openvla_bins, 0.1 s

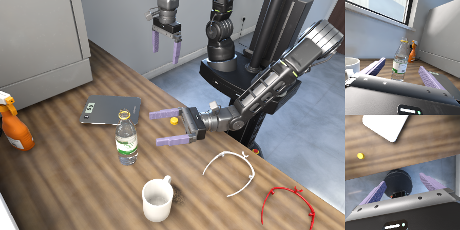R -31 -253 997, -7 73 68, -70 -52 49, 110. L -50 40 737, -97 12 -21, -23 -64 74, 110. Camera 1557, 7 -73 -67

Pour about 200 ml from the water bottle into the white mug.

128 128 128 128 128 128 255 127 128 128 131 125 129 255
